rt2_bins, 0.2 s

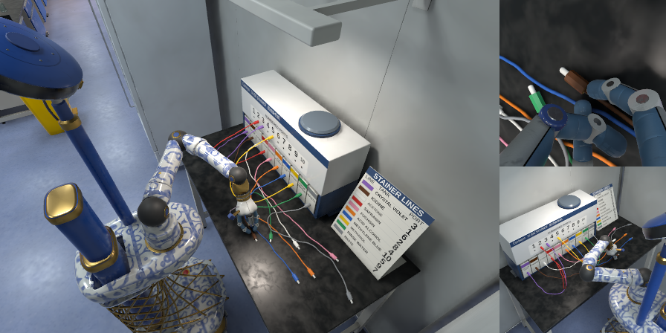R 397 -155 868, -3 -50 -87, 7 86 -50, 22, tips 0 29 103, 12 7 146, -12 7 147. Base. Camera 114 -739 1892, 31 64 -70, 88 -47 -3

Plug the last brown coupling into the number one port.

0 126 127 121 128 128 131 217 128 128 127 128 128 128 128 128 128 128 128 128
